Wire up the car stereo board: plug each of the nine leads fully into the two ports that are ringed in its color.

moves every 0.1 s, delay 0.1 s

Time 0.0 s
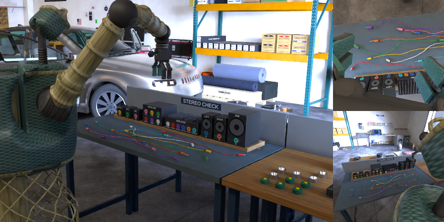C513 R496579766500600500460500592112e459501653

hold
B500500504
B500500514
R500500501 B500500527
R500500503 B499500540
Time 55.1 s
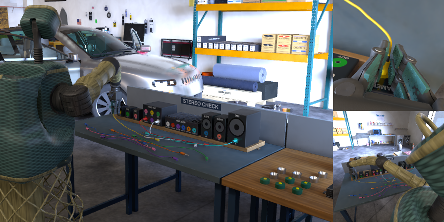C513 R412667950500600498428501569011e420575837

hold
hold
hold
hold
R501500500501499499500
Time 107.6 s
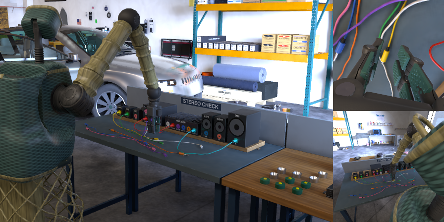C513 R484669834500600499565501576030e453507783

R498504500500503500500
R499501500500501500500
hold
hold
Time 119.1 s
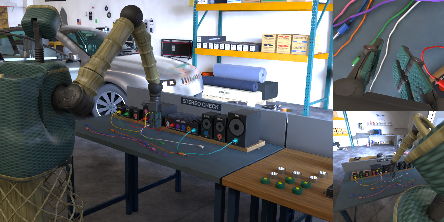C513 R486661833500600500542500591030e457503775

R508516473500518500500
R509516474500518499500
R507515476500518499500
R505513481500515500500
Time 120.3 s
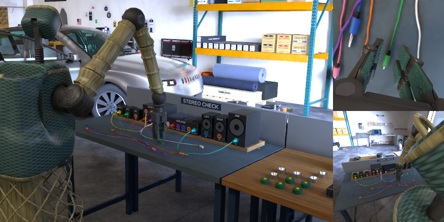C513 R492673815500600500577500564029e460506777

R500511501
R500515501
R500513501
R500508500
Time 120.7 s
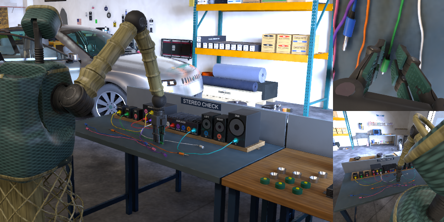C513 R492678815500600500577500564022e462509779

hold
R499501500501500499500
R500500500501500499478
R500500500500500500500
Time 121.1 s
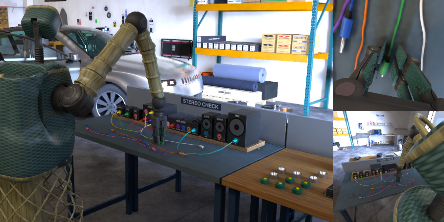C513 R492679815500600501577499564022e462511780

hold
hold
hold
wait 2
R499497502
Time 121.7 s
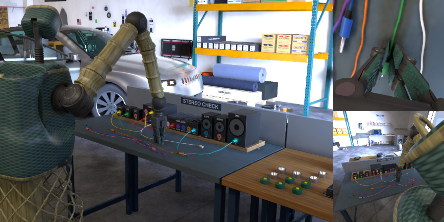C513 R492679815500600500577500564011e463511780

R498493505500499500500
R497487510500494500500e496493494
R497482514500488500500e496491491
R496479517500484500500e496490491
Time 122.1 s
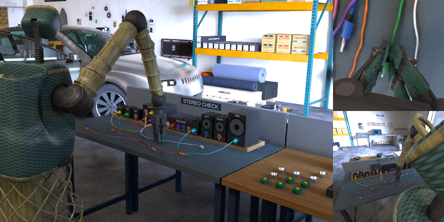C513 R492675818500600500573499568011e461509779

R496478519500482500500
R496479520500482500500
R496480520500482500500
R496480521500481500500
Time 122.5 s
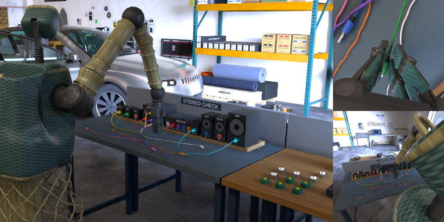C513 R490666827501600500552500585011e459505776

R495482522500481501500
R494484523500482501500
R495486525500482500500
R494489526500481500500
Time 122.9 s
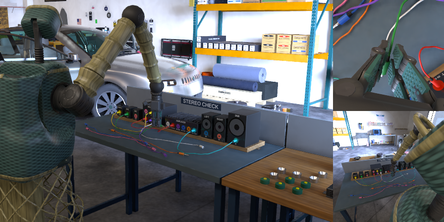C513 R488658836500600500526500597011e459503773

R494491527500482500500e509506500
R495492527501482500500e510507500
R495492527501482500500
R494491527500481500500
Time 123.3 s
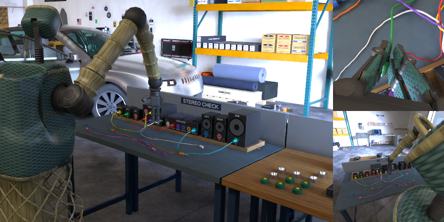C513 R486654848500600500498500600011e462505773

R493491528500481500500
R494492527501482500500
R495493527501482501500
R494493527500482501500
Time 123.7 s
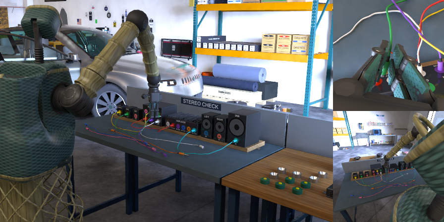C513 R483650860500600500470500595011e464508776

R494494528500482500500e509513508
R494497528501481499500
R495502527501482500500
R497511521500483500500
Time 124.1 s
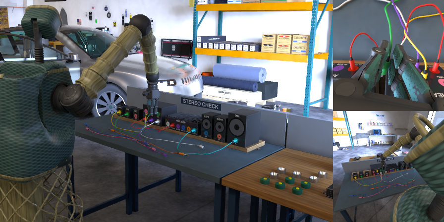C513 R481649872500600500444500583011e468514779

R499517515500484500500
R499516508501488500500
R500510503501493500500
R499504500500497500500
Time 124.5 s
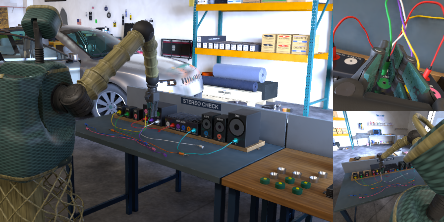C513 R480655878500600500428500570011e471521785

R499501500500499500500
R500500500
hold
hold
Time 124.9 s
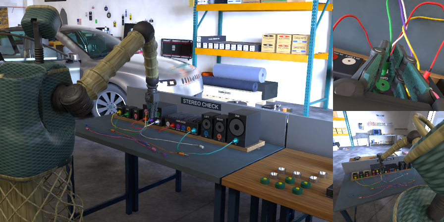C513 R480656878500600500427500568011e472522785

R500498502
R500497504
R500497505
R500498505
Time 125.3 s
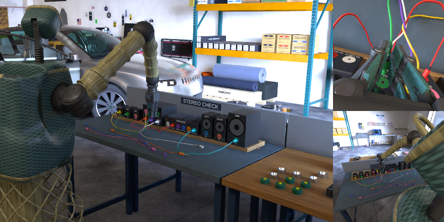C513 R480655879500600500427500568011e472523785

R500498505500499500500
R501498504
R503499504
R503500504
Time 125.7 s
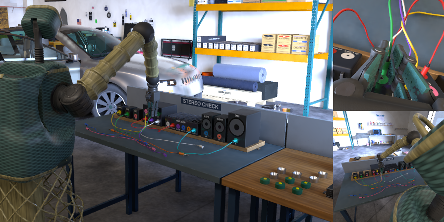C513 R481654881500600500426500568011e472523786

R503500504
R503499504
R504499505
R505500505
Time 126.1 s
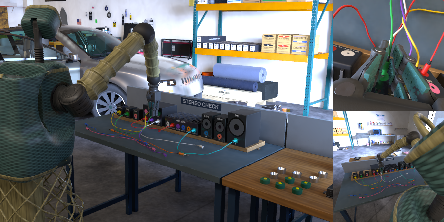C513 R482654883499600500426500568011e472525787

R505501505
R506501506e503504501
R507501507e503504501
R507501507e502504502
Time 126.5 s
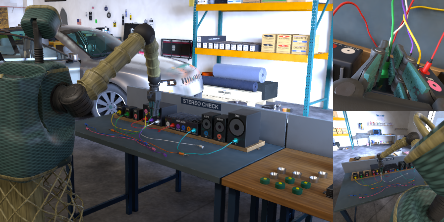C513 R483654884499600500426500568011e473526788

R508501508501500499500e501504502
R509501510
R511501511
R502502502500500500500
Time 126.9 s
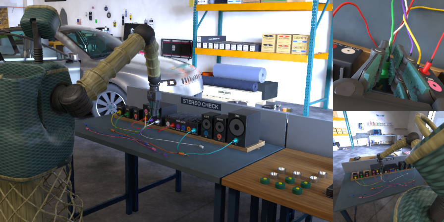C513 R483654884499600499427500568011e473527788

R502502502501500499500
hold
R502501502
hold
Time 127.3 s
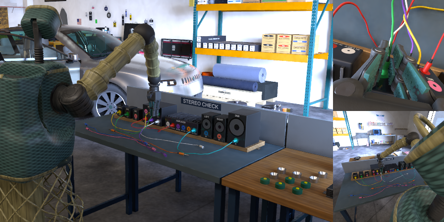C513 R483654884500600499426500568011e473526788

hold
R501500500501500499500
R499500499
hold
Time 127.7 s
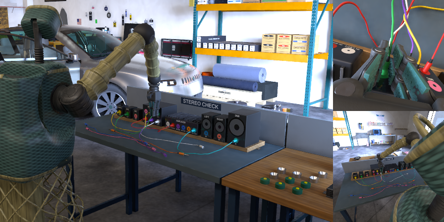C513 R483654884500600500426500568011e472525788

R499500499
hold
hold
R499500499500500500518
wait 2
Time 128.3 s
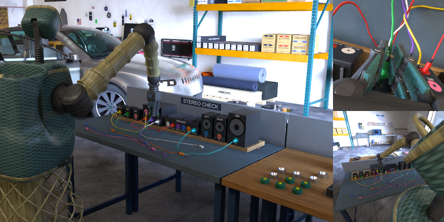C513 R483654883500600500426500568019e472525787

hold
R499498498
R498494495
R500489488500503500500
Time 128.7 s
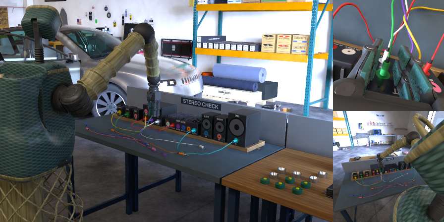C513 R483654883500600500426500568029e472525787

R504484480500508500500
R510485473500513500500
R517491469500516500500
R521497468500518500500e505488479
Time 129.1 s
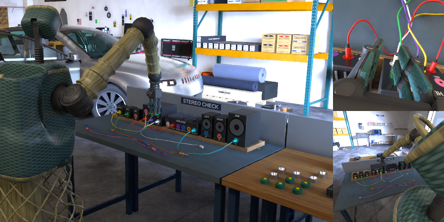C513 R486648873501600501437500578029e471518780

R523500469500519501500
R525502470499519501500
R526503470499519500500
R525504471499519499500
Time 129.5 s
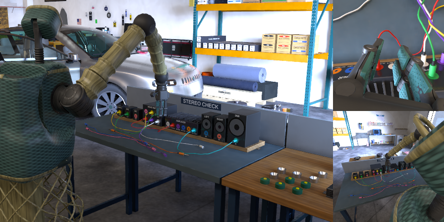C513 R496648860500600500462499592029e473513772

R525505471500519499500
R525506471500518500500e506497487
R526505472499518500500e508499487
R527505472499519500500
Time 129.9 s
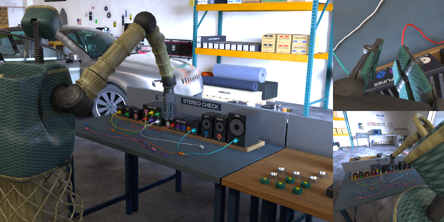C513 R508651847500600501489499599029e475511766

R526505472500519500500
R525505472500518500500
R525505471499518499500
R526506471499519499500
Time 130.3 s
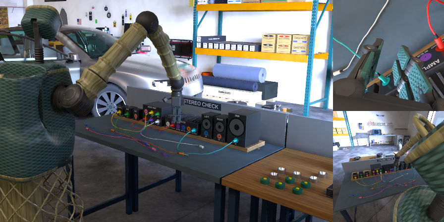C513 R519653834500600501518500598029e478510761

R525506472500519500500e507501491
R525507472500519500500e509503490
R526509471500519500500
R525511472500518500500
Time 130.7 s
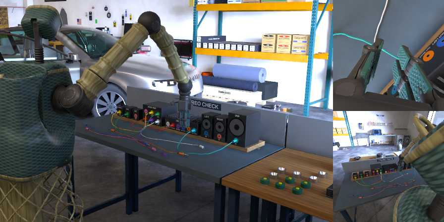C513 R531656822500600500546500589029e480511757

R524512473499518499500
R523514474499519499500
R523516475500519499500
R521520477500518500500e514513498
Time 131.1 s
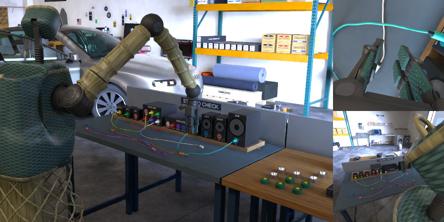C513 R542662810500600500569500572029e484513756

R519522479500517500500
R514520484500514500500
R508514490500509499500
R504507496500505499500
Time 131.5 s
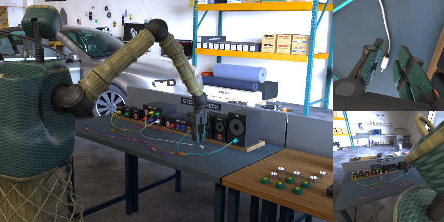C513 R549671802499600501584500554029e490519756

hold
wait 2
R499499500
hold
R498499500
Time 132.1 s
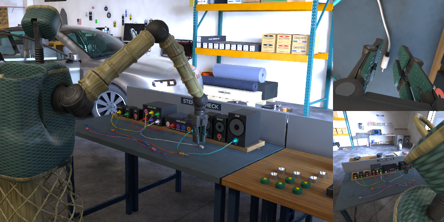C513 R550673801500600501585500552029e490521757

hold
R499499501
hold
hold
R500502499499500500492
